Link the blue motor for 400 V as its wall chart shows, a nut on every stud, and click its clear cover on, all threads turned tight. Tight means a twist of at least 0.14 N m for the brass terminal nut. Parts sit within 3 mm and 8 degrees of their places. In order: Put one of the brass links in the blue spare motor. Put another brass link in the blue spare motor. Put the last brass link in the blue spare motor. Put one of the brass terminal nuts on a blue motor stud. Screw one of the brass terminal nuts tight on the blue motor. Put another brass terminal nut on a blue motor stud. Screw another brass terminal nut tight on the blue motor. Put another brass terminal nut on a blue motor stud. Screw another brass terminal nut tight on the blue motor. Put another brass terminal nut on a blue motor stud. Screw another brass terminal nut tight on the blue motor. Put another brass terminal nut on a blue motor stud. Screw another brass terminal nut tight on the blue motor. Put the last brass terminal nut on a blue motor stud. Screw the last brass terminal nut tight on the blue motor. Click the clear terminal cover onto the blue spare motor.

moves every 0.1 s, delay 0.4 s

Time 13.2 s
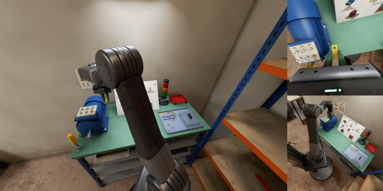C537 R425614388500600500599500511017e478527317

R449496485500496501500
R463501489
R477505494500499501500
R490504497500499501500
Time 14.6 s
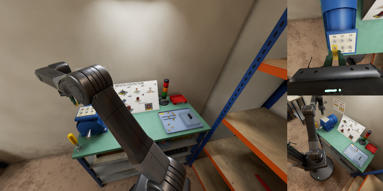C537 R388611378500600500598500521017e457539317

hold
R501505500
R500516501
R500523501
R500523501
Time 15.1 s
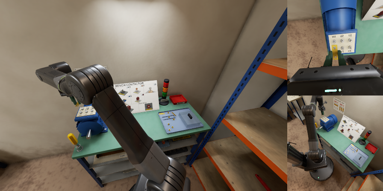C537 R388611378500600500598500521017e457539317

R501516500
R501507500
hold
hold
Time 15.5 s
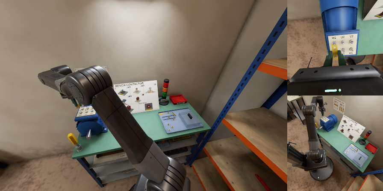C537 R388619378500600500598500521017e456541318

R501503499
R501507499
R500510500
R500510500
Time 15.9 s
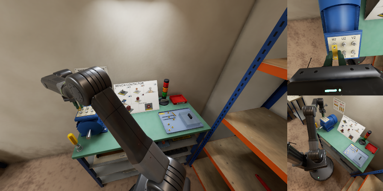C537 R388622379500600500598500521017e456541318

R501509500
R502508499
R501505499
hold
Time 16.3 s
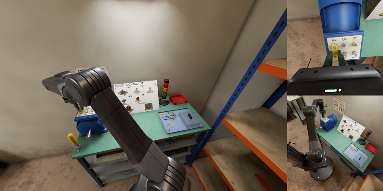C537 R388626378500600500598500521017e455542319

hold
hold
R501499500500500500510
R501499500500500500509
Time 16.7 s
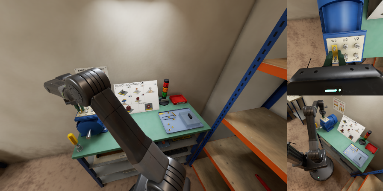C537 R388628378500600500598500521017e454543319

hold
hold
hold
hold
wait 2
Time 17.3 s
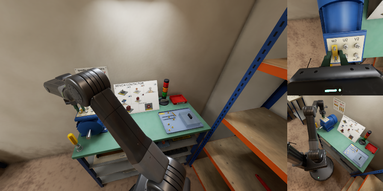C537 R388628378500600500598500521026e454543319

R502489500
R505479501
R522481505500499500503
R540489509
R553497513500498500500
R559503515500497500500
R561508515500497500500
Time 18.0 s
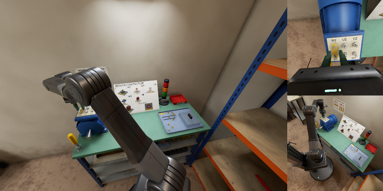C536 R389623379500600500598500522026e458540319

R560509515500497500500
R560510515500497499500
R560511515500497499500
R559512515
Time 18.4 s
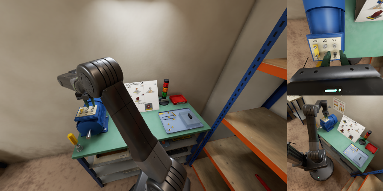C537 R412623385500600500597500525029e471531319

R559512514500498500500
R559512514501497500500
R559513515501497500500
R559514515500497499500
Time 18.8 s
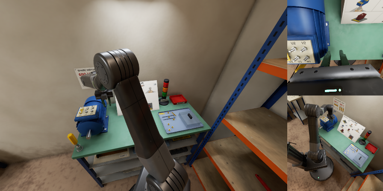C537 R437628391500600500596500529029e482527321

R559514514500497499500
R559514514
R559515514500498500500
R558516514500498500500
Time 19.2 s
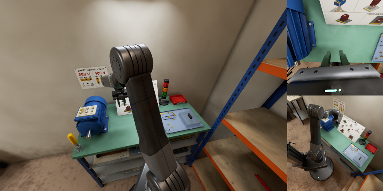C537 R459633397499600500595501532029e489525324

R558517514501498499500
R558516514501498499500
R558517514500498499500
R557518514500498500500
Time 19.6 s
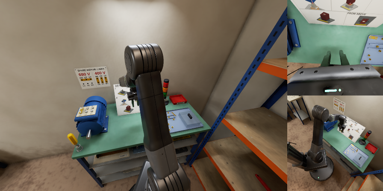C537 R487640404499600499593501536029e500527332

R557518514500498500500
R557519513
R557520513501498499500
R556521513501498499500
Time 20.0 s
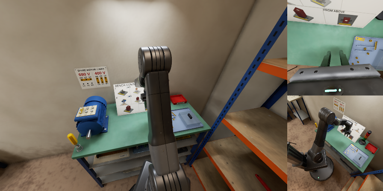C537 R509647410500600500592500539029e507530338

R556522513
R555524513500499500500
R553526513500498500500
R548529511501498499500
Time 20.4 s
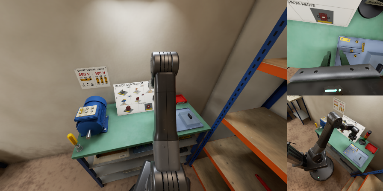C537 R536657417500600500591500542029e521538351

R541530509501498499500
R527526506500498500500
R514520503500498500500
R505510501
